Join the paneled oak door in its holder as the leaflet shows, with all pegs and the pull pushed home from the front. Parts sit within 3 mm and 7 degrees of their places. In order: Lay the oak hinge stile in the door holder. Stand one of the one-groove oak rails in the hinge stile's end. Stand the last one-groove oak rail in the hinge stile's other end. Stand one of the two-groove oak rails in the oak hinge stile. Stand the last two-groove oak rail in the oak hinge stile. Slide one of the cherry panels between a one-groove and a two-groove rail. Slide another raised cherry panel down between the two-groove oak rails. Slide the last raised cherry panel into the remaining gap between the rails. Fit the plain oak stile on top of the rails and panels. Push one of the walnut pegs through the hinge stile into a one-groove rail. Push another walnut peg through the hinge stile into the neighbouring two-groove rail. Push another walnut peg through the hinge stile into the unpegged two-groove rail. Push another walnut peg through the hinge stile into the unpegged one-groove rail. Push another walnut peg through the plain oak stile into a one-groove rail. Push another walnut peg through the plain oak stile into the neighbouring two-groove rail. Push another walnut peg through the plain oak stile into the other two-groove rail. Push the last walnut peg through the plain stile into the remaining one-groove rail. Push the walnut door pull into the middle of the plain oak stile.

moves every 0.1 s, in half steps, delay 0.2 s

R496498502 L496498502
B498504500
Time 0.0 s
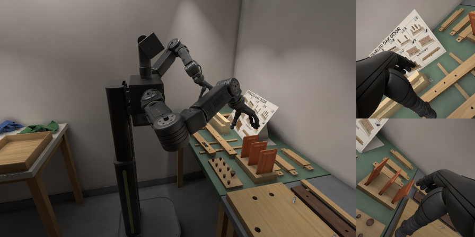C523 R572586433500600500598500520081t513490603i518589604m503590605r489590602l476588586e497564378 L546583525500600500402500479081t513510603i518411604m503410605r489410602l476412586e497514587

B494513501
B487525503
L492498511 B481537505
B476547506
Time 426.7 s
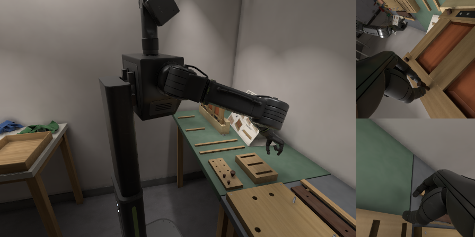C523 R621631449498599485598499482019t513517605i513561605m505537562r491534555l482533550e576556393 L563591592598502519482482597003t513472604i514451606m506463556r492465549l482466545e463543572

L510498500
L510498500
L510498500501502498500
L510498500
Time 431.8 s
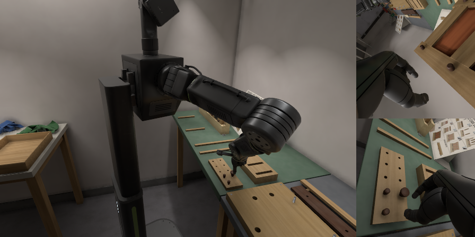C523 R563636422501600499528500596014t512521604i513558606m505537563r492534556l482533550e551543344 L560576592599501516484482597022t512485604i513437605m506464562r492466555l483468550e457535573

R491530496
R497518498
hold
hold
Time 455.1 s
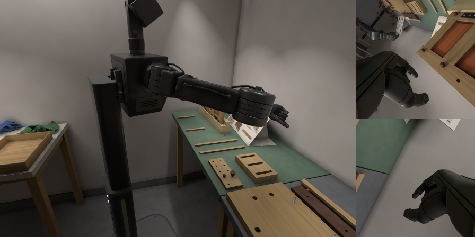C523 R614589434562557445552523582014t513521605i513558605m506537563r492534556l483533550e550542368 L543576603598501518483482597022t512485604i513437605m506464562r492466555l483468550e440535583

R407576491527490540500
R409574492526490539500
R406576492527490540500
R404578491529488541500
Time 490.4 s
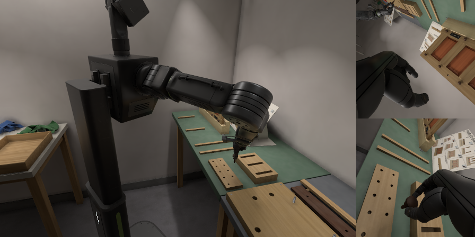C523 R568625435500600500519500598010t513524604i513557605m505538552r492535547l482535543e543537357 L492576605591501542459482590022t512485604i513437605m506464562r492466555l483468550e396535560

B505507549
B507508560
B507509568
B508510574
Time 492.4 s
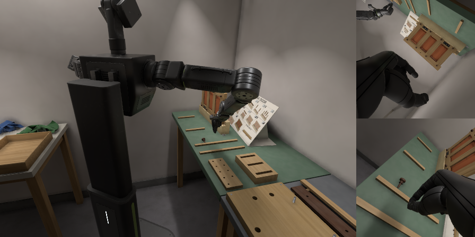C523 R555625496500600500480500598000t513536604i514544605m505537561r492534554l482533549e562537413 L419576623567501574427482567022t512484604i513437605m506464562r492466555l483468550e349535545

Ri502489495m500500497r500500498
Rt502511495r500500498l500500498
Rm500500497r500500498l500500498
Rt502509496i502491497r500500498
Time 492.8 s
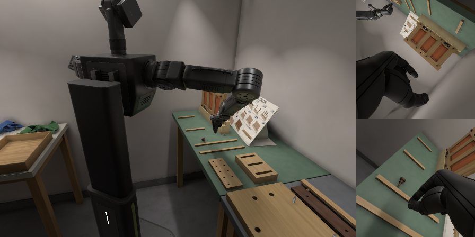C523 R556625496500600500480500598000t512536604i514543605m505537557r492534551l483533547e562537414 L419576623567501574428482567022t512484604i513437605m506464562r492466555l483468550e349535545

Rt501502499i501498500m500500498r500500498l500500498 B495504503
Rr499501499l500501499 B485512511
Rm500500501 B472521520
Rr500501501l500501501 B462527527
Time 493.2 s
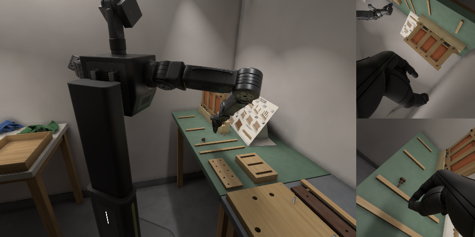C523 R555625496500600500479500598000t512536604i515545606m505537555r492534549l482533545e560537413 L418576623567501574427482566022t512484604i513437605m506464562r492466555l483468550e344535542

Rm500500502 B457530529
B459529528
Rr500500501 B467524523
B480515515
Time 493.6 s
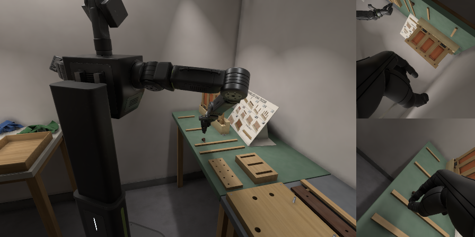C523 R532624494500600500471500596000t512535604i515545606m505537556r492535550l482534545e545536412 L385575609561501579422482560022t512484604i513437605m506464562r492466555l483468550e319535523

hold
hold
hold
hold
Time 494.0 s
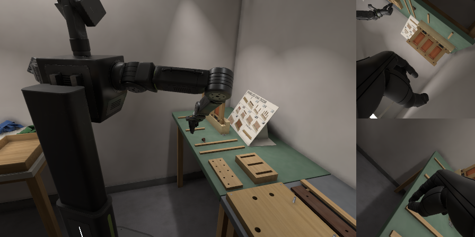C523 R523624493500600500468500595000t512535604i515544606m505537557r492534550l482534546e540537413 L372575603558501581420482557022t512484604i513437605m506464562r492466555l483468550e313535518

hold
hold
hold
hold
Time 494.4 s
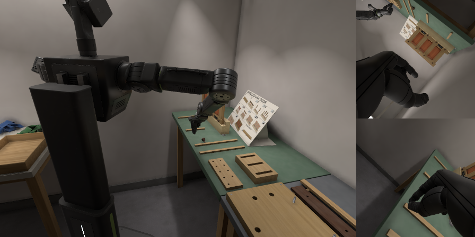C523 R524625494500600500468500595000t512535604i515544606m505537557r492534550l482534546e540536412 L373576604558501581420482557022t512484604i513437605m506464562r492466555l483468550e312535517

hold
hold
hold
hold
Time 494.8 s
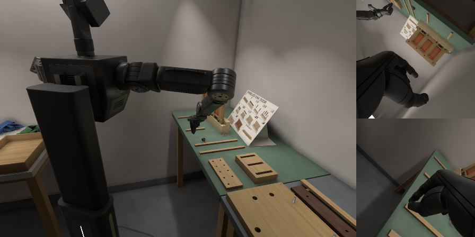C523 R524625494500600500468500595000t512535604i515544606m505537557r492534550l482534546e540537413 L373576604558501581420482557022t512484604i513437605m506464562r492466555l483468550e313535518

hold
R496498492506498495500t500502499i500498499m500500501l500500501
R491496486513498490500t500494500i499506500m500500502r500500502
R483492475519496484500t500483501i498517501m500500504r500499504l500500502
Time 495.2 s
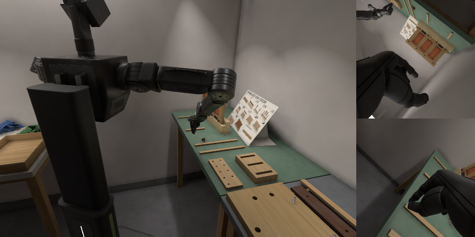C523 R524624493500600500468500595000t512535604i515544606m505537557r492534550l482534546e540537412 L373576604558501581420482557022t512484604i513437605m506464562r492466555l483468550e313535517

R477488468524494481500t500478500i498521500m500500505
R472486464527492477500m500500502
R471486466529492474500m500500502r500500502l500499503
R474486491527498477500t500497500
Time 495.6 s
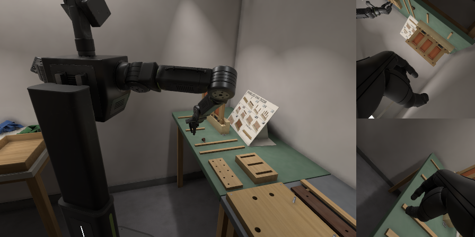C523 R522623490509599511466493594018t512519604i513561606m505537561r492534554l482534548e538534407 L373576604558501581420482557022t512484604i513437605m506464562r492466555l483468550e313535517

R486484532522512481500
R501482576511526486500
R515478614503538490500i500499500
R523476634498544493500
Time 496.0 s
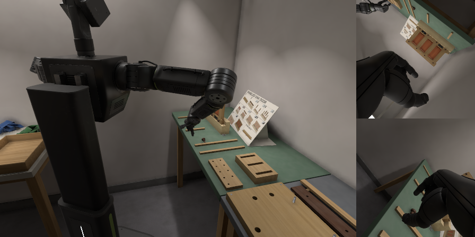C523 R519621490522595524466485593026t512513604i512566606m505537562r492534556l482533550e538537405 L373576603558501581420482557022t512484604i513437605m506464562r492466555l483468550e313535518

R524476645495548494500t500501500
R524476645495550494500
R524474645495550494500
R523476640495552494500
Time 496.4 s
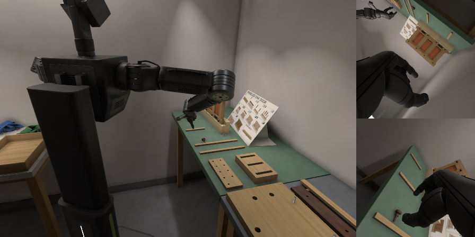C523 R523618512530594516488487598025t512513604i512565606m505537562r492534556l482533550e542539428 L373576604558501581420482557022t512484604i513437605m506464562r492466555l483468550e313535517

R523482630494552495500
R521494606494550495500
R520510567494548495500
R519524529492548497500
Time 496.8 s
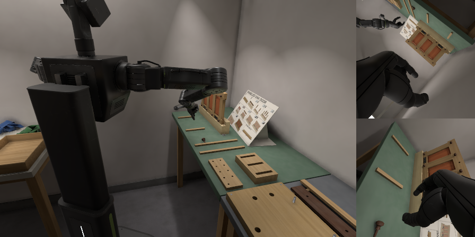C523 R528615534536593503517490598025t512514604i512565606m505537562r492534556l482533550e539540452 L373576604558501581420482557022t512484604i513437605m506464562r492466555l483468550e312535517

R520536503494548498500e473520560
R522542491494550498500e471516559
R521548488494550498500
R521548488491552498500
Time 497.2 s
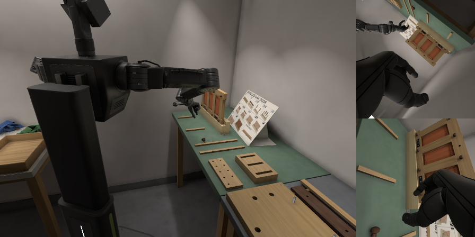C523 R531618540536593490542493590025t512514604i512565606m505537562r492534556l482533550e534543463 L373576604558501581420482557022t512484604i513437605m506464562r492466555l483468550e312535517

R523548490491552498500
R524546488491552498500
R522546487491550498500e461528549
R524546485493550500500e458520553
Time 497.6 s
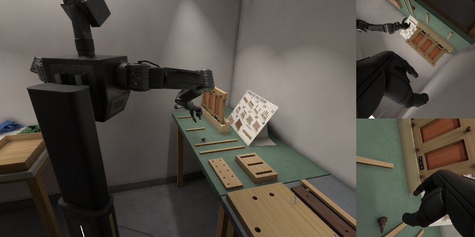C523 R535626538532592475567497574025t512514604i512565606m505537562r492534556l482533550e529548471 L373576604558501581420482557022t512484604i513437605m506464562r492466555l483468550e312535517

R522546487494550498500e451518559
R524544488494550498500e448522556
R524542488492548497500e445530551
R521544488494542498500
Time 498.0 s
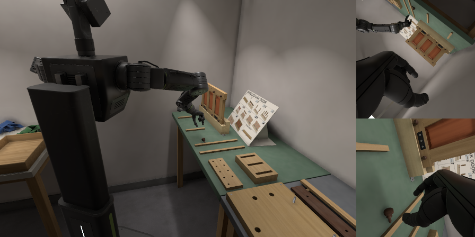C523 R539634536523590463585499552025t512514604i512565606m505537562r492534556l482533550e523551479 L373576604558501581420482557022t512484604i513437605m506464562r492466555l483468550e312535517

R520548487496534499500
R514550485497524498500
R510544487498514499500
R503532490
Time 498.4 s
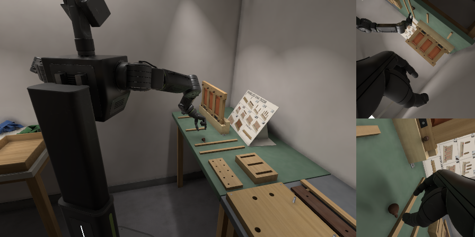C523 R542642534514588455595500531025t512514604i512565606m505537562r492534556l482533550e515558484 L373576604558501581420482557022t512484604i513437605m506464562r492466555l483468550e312535517

R502518494
hold
hold
hold
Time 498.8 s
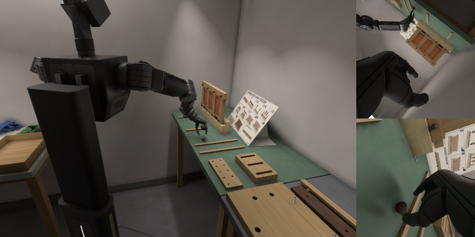C523 R542647533513588454596500527025t512514604i512565606m505537562r492534556l482533550e512562485 L373576604558501581420482557022t512484604i513437605m506464562r492466555l483468550e312535517

hold
hold
R501498496
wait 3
R502502494
R502508491
R504516485
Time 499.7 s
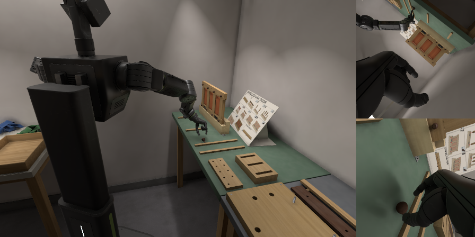C523 R543648533513588454596500527025t512514604i512565606m505537562r492534556l482533550e512562485 L373576604558501581420482557022t512484604i513437605m506464562r492466555l483468550e312535517

R505524484
R506530479
R506532479
R503526482
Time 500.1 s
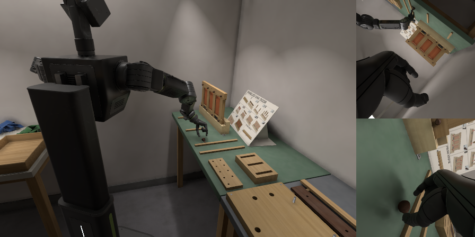C523 R543651531513588454596500527025t512514604i512565606m505537562r492534556l482533550e511564484 L373576604558501581420482557022t512484604i513437605m506464562r492466555l483468550e312535517

R502518487
R502510491
hold
hold
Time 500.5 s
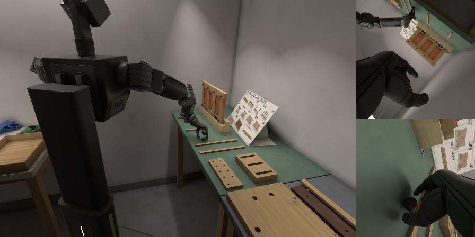C523 R544655529513588454596500527025t512514604i512565606m505537562r492534556l482533550e511566484 L373576604558501581420482557022t512484604i513437605m506464562r492466555l483468550e312535517

Rt500502500i500496499
Rt500505500i500494499
Ri500495500
Rt500504500i500496500
Rt500504500i500496500
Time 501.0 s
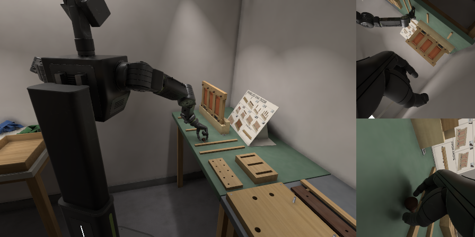C523 R544655528513588454596500527020t512516604i512561605m505537562r492534556l482533550e511567483 L373576604558501581420482557022t512484604i513437605m506464562r492466555l483468550e312535517

Ri500495500
Rt500504500
Rt500504500i500496500
R500498497t501500500i500499500
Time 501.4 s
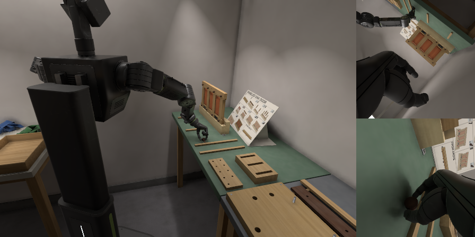C523 R544655528513588454596500527014t512520604i513557605m506537562r492534556l482533550e511567483 L373576604558501581420482557022t512484604i513437605m506464562r492466555l483468550e312535517

Rt501504499i501494499m500500499r500500499l501500499
Rt501509498i502490497m500500497r500500498l501500498
Rt501512497i502488496r500500497
Rm500500497l500500498
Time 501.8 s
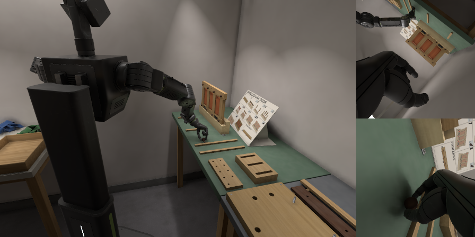C523 R544655528513588454596500527012t513521604i513555605m506537562r492534555l482533550e511567483 L373576604558501581420482557022t512484604i513437605m506464562r492466555l483468550e312535517

Rt501513497i501489497m500500497r500500498l500500498
Rr500500498
Rm500500497r500500498l501500498
Rr500500498
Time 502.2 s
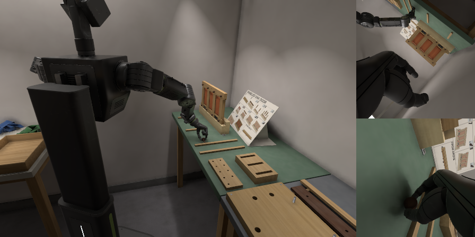C523 R544655528513588454596500527011t513522604i513554605m506537558r492534552l482533547e511567484 L373576604558501581420482557022t512484604i513437605m506464562r492466555l483468550e312535517

hold
Rm500500498r500500498l500500498
R501496496
R501494496
R500488497m500501498r499501498l500501499
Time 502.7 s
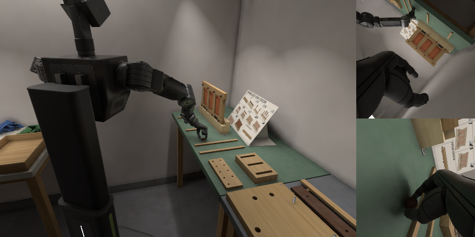C523 R544655528513588454596500527011t513522604i513554605m506537555r492533549l483533545e511567483 L373576604558501581420482557022t512484604i513437605m506464562r492466555l483468550e312535517

R500480497
R500474497
R501470496
R501470496t500512497r500501499l500501499
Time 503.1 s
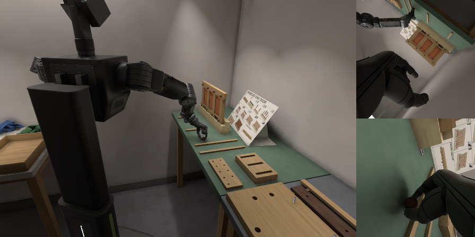C523 R544653528513588455596500527012t513522604i513555605m506538553r492534548l482534544e513564483 L373576604558501581420482557022t512484604i513437605m506464562r492466555l483468550e312535517

R500470497e513476502
R500474497
R500480497
hold
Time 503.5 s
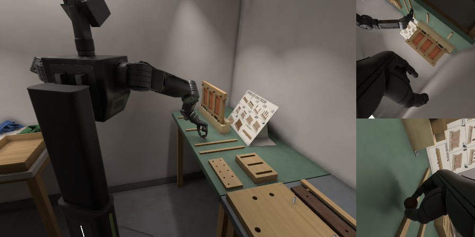C523 R544648528513588455596500527011t512522604i513555605m506538553r492535547l482535543e516560482 L373576604558501581420482557022t512484604i513437605m506464562r492466555l483468550e312535517

hold
hold
hold
B503499500
B513495500
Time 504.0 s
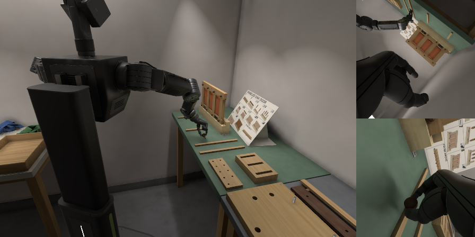C523 R544647528513588454596500527011t512522604i513555605m506538553r492535547l482535543e517559482 L373576604558501581420482557022t512484604i513437605m506464562r492466555l483468550e312535517

B525491501
B534488501
B536487501
B532488500
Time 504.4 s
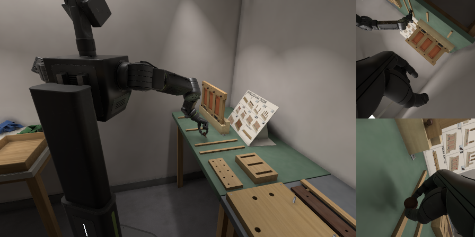C523 R547646534513588455596499527011t512522604i513555605m506538553r492535547l482535543e521560490 L376575609558501581420482557022t512484604i513437605m506464562r492466555l483468550e318535525

R499496494 B521492500
hold
hold
hold
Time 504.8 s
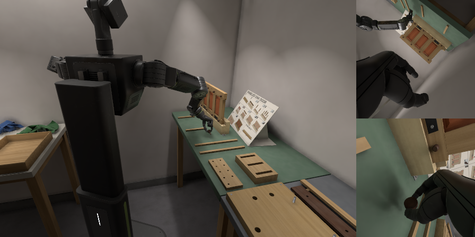C523 R556648546512588454596500527011t512522604i513555605m506538553r492535547l482535543e529559498 L386577621558502581420482557022t512484604i513437605m506464562r492466555l483468550e323535532

hold
hold
hold
hold
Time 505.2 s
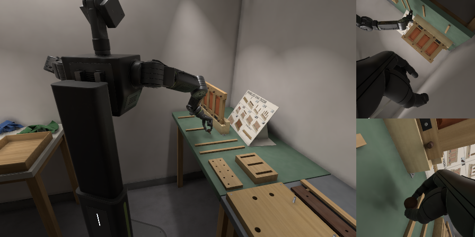C523 R554646543513588455596500527011t512522604i513555605m506538553r492535547l482535543e528559498 L383575618558501581420482557022t512484604i513437605m506464562r492466555l483468550e324535532

hold
hold
hold
hold
